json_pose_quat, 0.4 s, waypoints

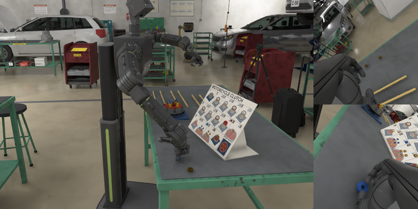R 368 -442 853, 0 0 -100, 14 99 0, 9, tips 15 23 91, 15 53 91, 5 37 56, -8 34 51, -17 33 46. L 402 419 1139, 0 0 -100, -91 -42 0, 16, tips 14 -19 91, 14 -59 91, 5 -37 62, -8 -33 56, -18 -33 50. Base. Camera 474 -1608 1504, -17 94 -31, 98 18 0
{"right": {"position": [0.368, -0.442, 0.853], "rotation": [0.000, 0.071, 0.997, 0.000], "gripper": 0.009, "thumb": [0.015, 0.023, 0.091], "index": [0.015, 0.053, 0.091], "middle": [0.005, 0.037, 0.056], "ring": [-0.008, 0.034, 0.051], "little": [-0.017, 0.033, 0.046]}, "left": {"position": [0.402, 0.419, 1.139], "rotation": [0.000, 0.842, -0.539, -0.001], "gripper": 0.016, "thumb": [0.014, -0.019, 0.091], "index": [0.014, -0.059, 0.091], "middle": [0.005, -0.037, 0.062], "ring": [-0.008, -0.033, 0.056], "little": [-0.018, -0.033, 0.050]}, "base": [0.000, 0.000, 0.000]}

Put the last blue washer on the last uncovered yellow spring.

{"right": {"position": [0.368, -0.442, 0.855], "gripper": 0.000, "thumb": [0.015, 0.030, 0.088], "index": [0.016, 0.047, 0.089], "middle": [0.005, 0.037, 0.055], "ring": [-0.008, 0.034, 0.049], "little": [-0.017, 0.033, 0.045]}, "left": {"position": [0.402, 0.420, 1.138], "rotation": [0.001, 0.839, -0.544, 0.001], "thumb": [0.013, -0.020, 0.091], "little": [-0.018, -0.033, 0.049]}}
